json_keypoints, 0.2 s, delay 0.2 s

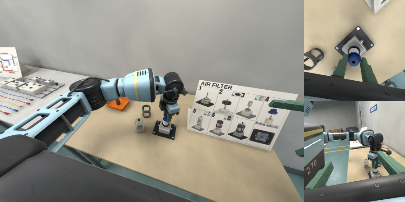R 342 -231 1226, 6 100 -7, 99 -5 9, 110. L 491 34 985, 1 1 -100, -84 -55 -1, 31. Base. Head 15 42. Camera 141 22 1409, 71 20 -67, 26 -96 0
{"right": {"points": [334.6, -350.1, 1234.2, 277.1, -227.1, 1220.0, 406.4, -234.0, 1232.3]}, "left": {"points": [490.8, 33.6, 1104.9, 470.0, 20.3, 984.7, 513.0, 48.3, 985.1]}, "base": [0.0, 0.0, 0.000], "head": [0.267, 0.736]}

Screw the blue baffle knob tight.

{"right": {"points": [334.6, -350.3, 1234.1, 277.1, -227.3, 1219.9, 406.4, -234.3, 1232.2]}, "left": {"points": [491.1, 33.8, 1104.9, 483.2, 28.9, 984.8, 500.3, 40.0, 984.9]}, "head": [0.265, 0.736]}
